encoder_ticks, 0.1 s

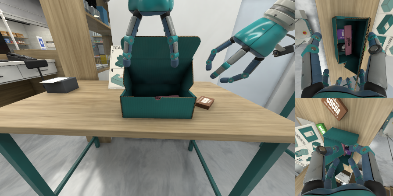R joints 84 86 -78 132 -102 48 118, 445 -231 163, 45 36 -82, -69 72 -7, 37, tips 0 -25 123, 25 0 123, 0 25 123, -25 0 123. L joints 110 26 -77 98 -94 85 135, 441 -35 216, 38 -4 -92, 72 64 27, 126, tips 0 73 123, 73 0 123, 0 -73 123, -73 0 123. Torso joints 367. Base. Head -4 24. Camera 170 -7 212, 91 -7 -41, -7 -100 0
3006,3026,1158,3553,889,2600,3389,37,0,-25,123,25,0,123,0,25,123,-25,0,123,3302,2349,1170,3161,976,3014,3581,126,0,73,123,73,0,123,0,-73,123,-73,0,123,367,0,0,2048,2001,2322

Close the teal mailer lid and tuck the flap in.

3049,3015,1170,3489,1020,2671,3311,36,0,-25,123,25,0,123,0,25,123,-25,0,123,3290,2349,1160,3210,959,3008,3628,126,0,73,123,72,0,123,0,-72,124,-73,0,123,367,0,0,2048,2000,2322
